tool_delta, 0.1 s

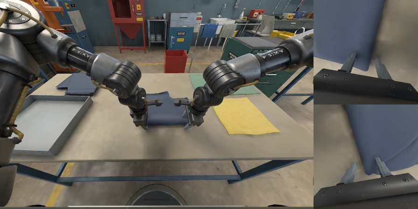R 147 440 317, -14 97 19, 0 -20 98, 56. L -54 439 314, 14 97 19, 1 19 -98, 55. Base. Head 0 45. Camera 1285, 0 71 71, 100 0 0

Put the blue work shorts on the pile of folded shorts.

R499499506 L499501506 B500500500
